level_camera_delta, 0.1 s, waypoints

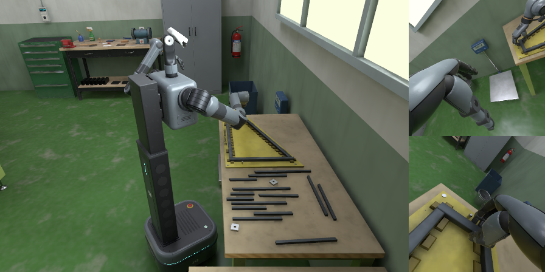R 217 874 1765, -1 100 3, 2 -3 100, 18, tips 16 30 124, 25 65 125, 6 65 125, -14 42 56. L -235 564 1932, 5 100 2, -93 6 -36, 96, tips 17 13 122, 29 -106 123, 6 -107 125, -18 -107 121. Base. Camera 909, -2 51 86, 100 4 0

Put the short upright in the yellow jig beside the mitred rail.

R502476495500502500520t500487500i501512500m500512500r500499505 L500499500 B501500500
